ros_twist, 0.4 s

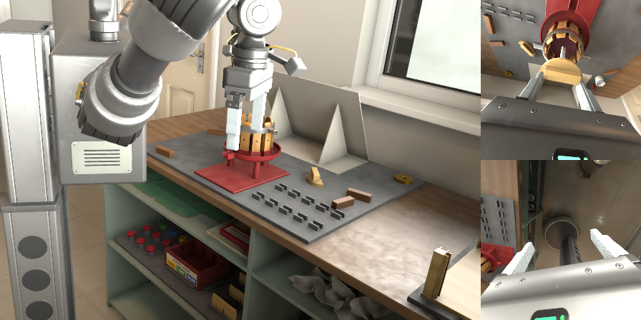R 300 -320 328, 0 0 -100, -57 -82 0, 110. L 451 197 308, 32 19 -93, -51 86 0, 63. Base. Camera 90 -1088 598, 24 89 -38, 97 -23 8

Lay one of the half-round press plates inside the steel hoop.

right_twist: {linear: {x: 0.000, y: 0.000, z: 0.000}, angular: {x: 0.00, y: 0.00, z: 0.00}}
right_gripper: {position: 0.110}
left_twist: {linear: {x: 0.000, y: 0.001, z: -0.159}, angular: {x: 0.01, y: 0.00, z: -0.01}}
left_gripper: {position: 0.053}
cmd_vel: {linear: {x: 0.000, y: 0.000}, angular: {z: 0.000}}
